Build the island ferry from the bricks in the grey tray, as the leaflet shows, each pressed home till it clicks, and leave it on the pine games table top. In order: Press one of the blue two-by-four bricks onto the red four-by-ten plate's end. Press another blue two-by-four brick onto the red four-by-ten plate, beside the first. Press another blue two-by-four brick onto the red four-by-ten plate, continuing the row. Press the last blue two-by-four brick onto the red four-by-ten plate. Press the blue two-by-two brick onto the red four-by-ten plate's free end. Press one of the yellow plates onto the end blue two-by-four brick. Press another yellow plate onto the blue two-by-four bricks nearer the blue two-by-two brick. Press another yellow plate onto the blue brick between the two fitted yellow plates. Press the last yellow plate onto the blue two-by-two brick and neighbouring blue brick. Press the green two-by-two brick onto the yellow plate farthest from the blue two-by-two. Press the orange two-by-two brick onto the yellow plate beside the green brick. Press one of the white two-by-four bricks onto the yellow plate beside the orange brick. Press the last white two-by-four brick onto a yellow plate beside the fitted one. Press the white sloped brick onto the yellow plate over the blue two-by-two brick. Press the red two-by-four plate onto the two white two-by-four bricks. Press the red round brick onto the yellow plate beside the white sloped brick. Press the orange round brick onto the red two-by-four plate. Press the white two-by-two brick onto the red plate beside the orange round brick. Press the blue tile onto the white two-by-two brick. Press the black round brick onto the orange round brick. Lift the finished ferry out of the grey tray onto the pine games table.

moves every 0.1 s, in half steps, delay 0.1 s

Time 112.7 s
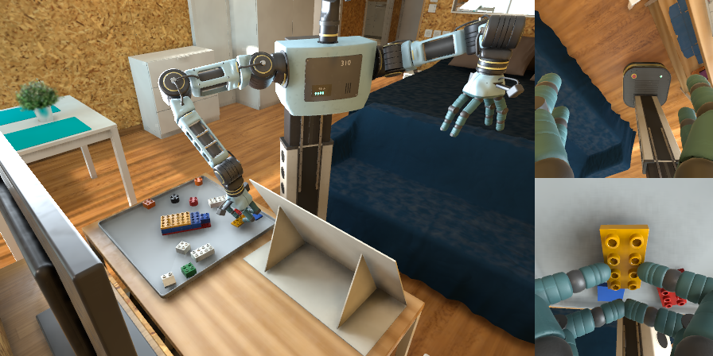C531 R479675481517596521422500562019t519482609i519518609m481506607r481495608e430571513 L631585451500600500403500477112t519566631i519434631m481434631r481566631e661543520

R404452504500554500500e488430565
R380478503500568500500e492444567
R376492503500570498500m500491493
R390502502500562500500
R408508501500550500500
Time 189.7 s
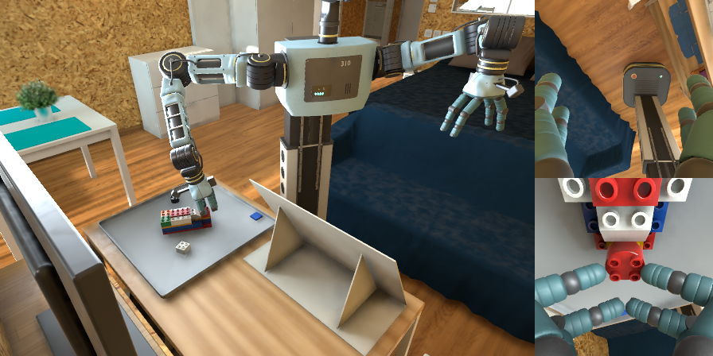C531 R452670481526596506477500597029t519477608i519523608m481513609r481489609e427567535 L630585451500600500403500477112t519566631i519434631m481434631r481566631e661543520

R502478504t500500501i500502501r500488500
R500468508i500498500e502498528
R494454528
R485446557
R475458594500498500500
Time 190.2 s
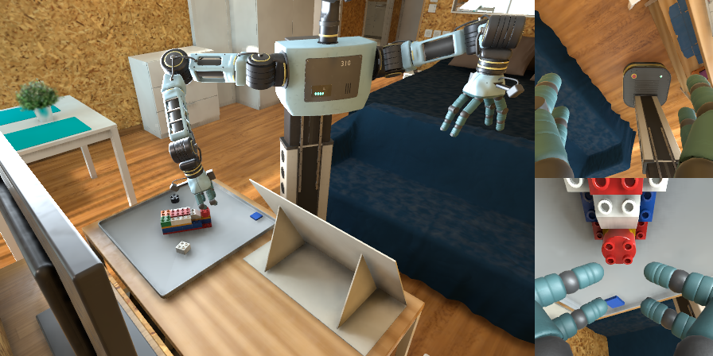C531 R451663485526596506477500597029t519477609i519523609m481523609r481477609e428565544 L631585451500600501403500477112t519566631i519434631m481434631r481566631e661543520

R469476620500496500500e532462604
R466492636500494498500e540460600
R466500642502494498500e543444580
R466500642e541420546
R464500640502496500500e535408518
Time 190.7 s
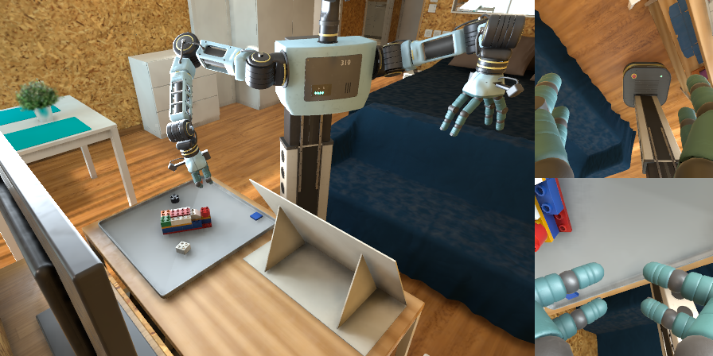C531 R444661513527596507474501596029t519477609i519523609m481523609r481477609e436553563 L631585452500600500403500477112t519566631i519434631m481434631r481566631e661543520

R462500638502496500500e530414502
R462504634500496500500e524434497
R467516616500496500500e511460489
R475530594e495488480
R484534563502496502500e487504477
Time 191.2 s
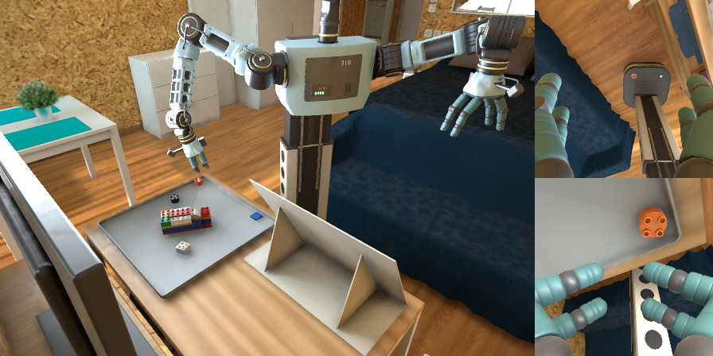C531 R437663540527596507471501596029t519477609i519523609m481523609r481477609e440541563 L631585452500600500403500477112t519566631i519434631m481434631r481566631e661543520

R490530537e485510479
R495518516e489508485
Re493504490
hold
hold
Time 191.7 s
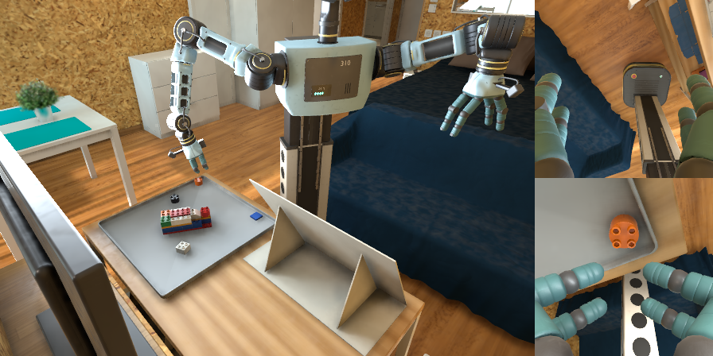C531 R435667544526596508470500595029t519477609i519523609m481523609r481477609e438543560 L631585451500600500403500477112t519566631i519434631m481434631r481566631e661543520

R500512502e491506486
R500526502e480516471
R500544502
R500552502
R500550502
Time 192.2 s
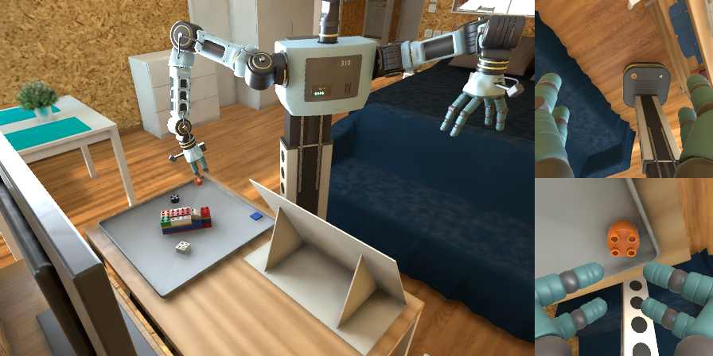C531 R435673544527596508470500595029t519477609i519523609m481523609r481477609e434547555 L631585451500600500403500477112t519566631i519434631m481434631r481566631e661543520

R500538502
hold
R500508502
hold
hold
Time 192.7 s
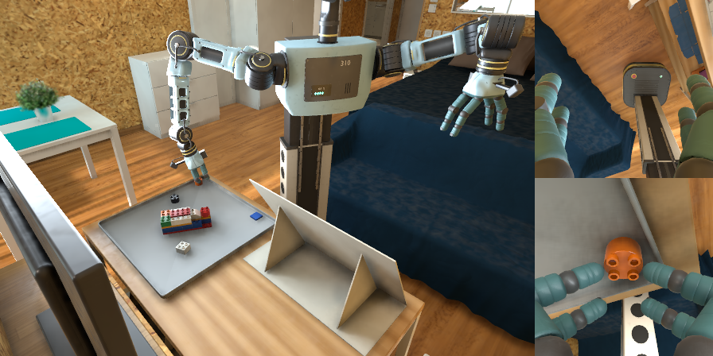C531 R435679544526596508470500595029t519477609i519523609m481523609r481477609e432551553 L631585451500600500403500477112t519566631i519434631m481434631r481566631e661543520

hold
Rt500505500i500495500m500495500r500505500
hold
Rt500505500i500495500m500495500r500505500
Rt500499500i500500499m500495500r500505500
Rt500499500i500501500m500495500r500505500
Rm500495500r500505500
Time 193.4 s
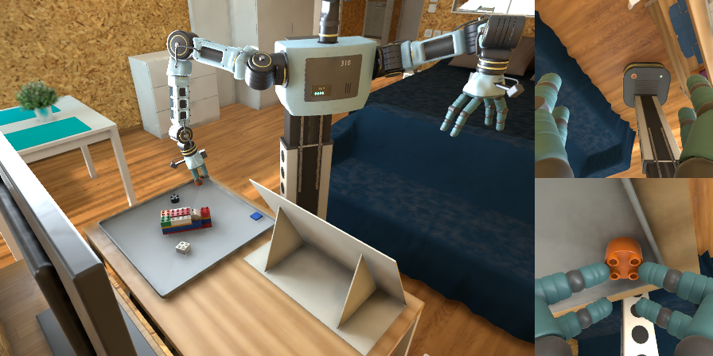C531 R435678544526596508470500595021t519481609i519519609m481516609r481483609e433551553 L631585451500600500403500477112t519566631i519434631m481434631r481566631e661543520

Rm500495500r500505500
Rm500495500r500505500
Rm500495500r500505500
Rm500495500r500505500
Rm500495500r500505500
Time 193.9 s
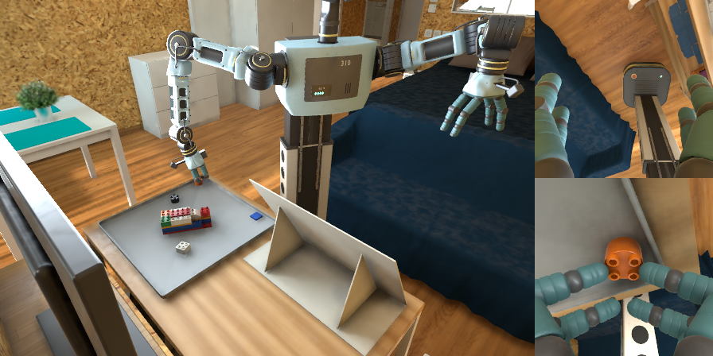C531 R435678544526596508470500595023t519480609i519520609m481509609r481490609e433551553 L631585451500600500403500477112t519566631i519434631m481434631r481566631e661543520

Rt500501500i500499500m500499500r500501500
Rt500503498i500495497m500498497r500503497
Rt500504498i500494497m500497497r500504496
R500492502t500504498m500496497
R500478502i500494497r500504497
R502452504
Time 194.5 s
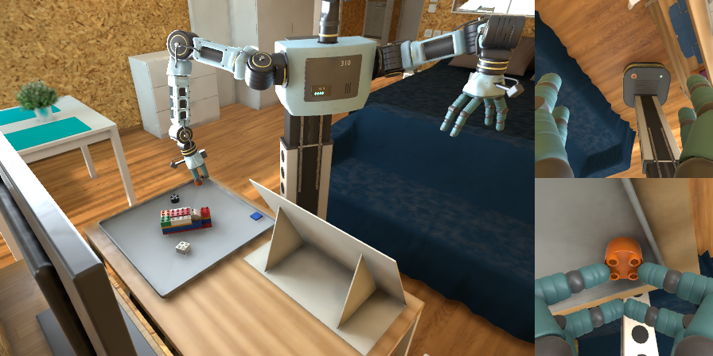C531 R435677544526596508470500595020t519482608i519518608m481506608r481494608e433550554 L631585451500600500403500477112t519566631i519434631m481434631r481566631e661543520

R502418504t500504498e533430518
R501394490i500493496m500495496r500505496e540408500
R498384466500502500500t500506497i500492496m500494496r500506496e540402472
R494406430i500491495e527422450
R490444392500504498500i500490494m500493495r500507495e504462440
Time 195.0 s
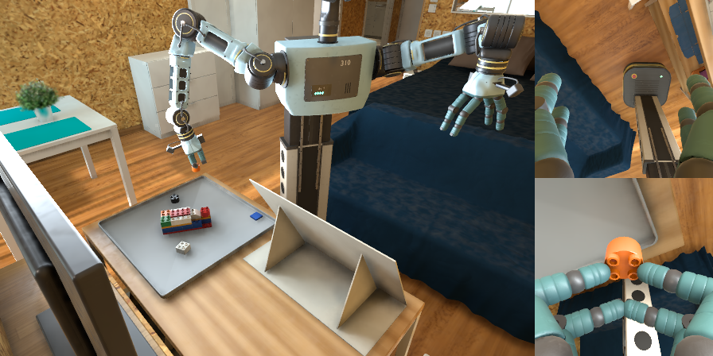C531 R434657539525596509471499596019t519482608i519518609m481506607r481494607e440532551 L631585452500600500403500477112t519566631i519434631m481434631r481566631e661543520

R488478366t500507496i500489493r500508494e484498437
R488496354498506498500i500488493m500492494e474518435
R487500352498506498500r500509494
R487500352t500508495i500487492m500491493r500509493
R487498352498506500500i500486491r500510493
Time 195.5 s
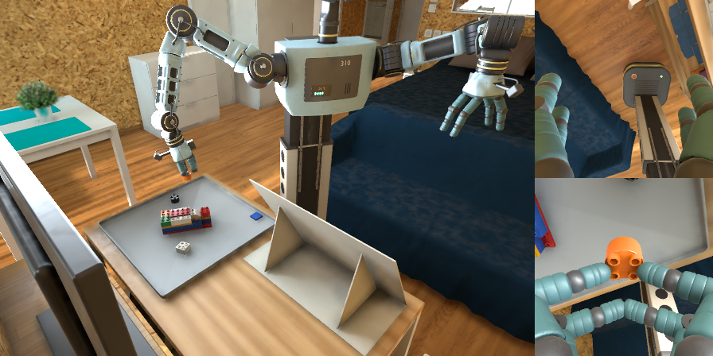C531 R431654509527596508474499596019t519482608i519518609m481505607r481495607e436535537 L630585451500600500403500477112t519566631i519434631m481434631r481566631e661543520

R488498354
R490502364498506500500
R491506382
R493510408498504500500
R494512438
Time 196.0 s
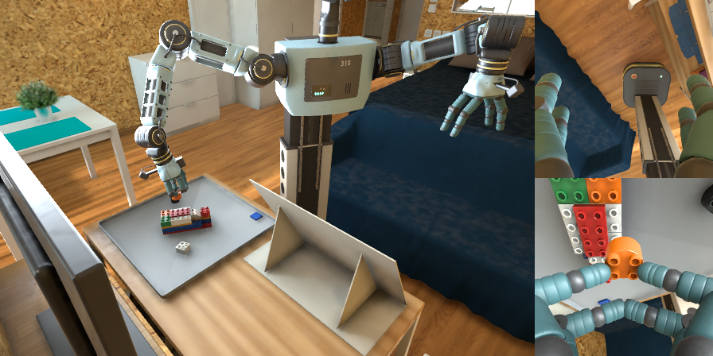C531 R429655481527596508477499597019t519482608i519518609m481505607r481495608e431545525 L631585451500600500403500477112t519566631i519434631m481434631r481566631e661543520

R498510466
R501506486
Rt500506497i500490493m500493496r500506495
Rt500504499i500493496m500496498r500503498
hold
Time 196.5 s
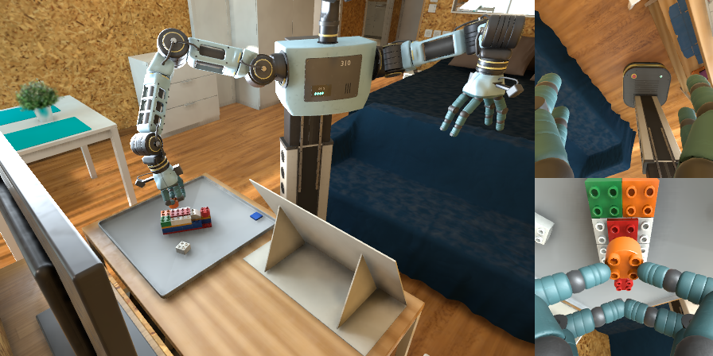C531 R429657476527596507477499597020t519482609i519518609m481506608r481495608e431548523 L631585451500600500403500477112t519566631i519434631m481434631r481566631e661543520

Rt500504498r500504497
R500506502498498500500
R500516502498494500500
R500524502498492500500
R500528502
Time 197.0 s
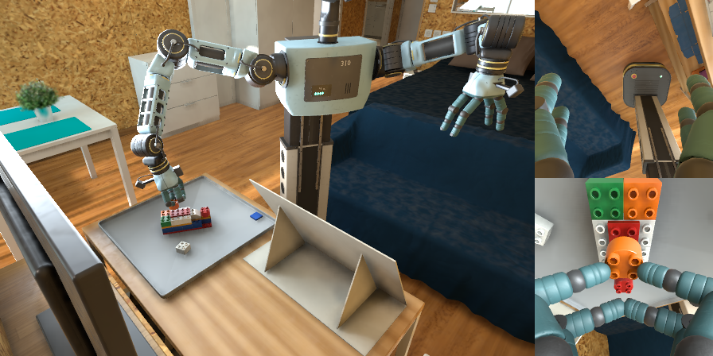C531 R429659476527596507475500597019t519482609i519518609m481506608r481494608e430550522 L631585451500600500403500477112t519566631i519434631m481434631r481566631e661543520

R500522502
R500514502500498502500
hold
hold
R502498504500500500500
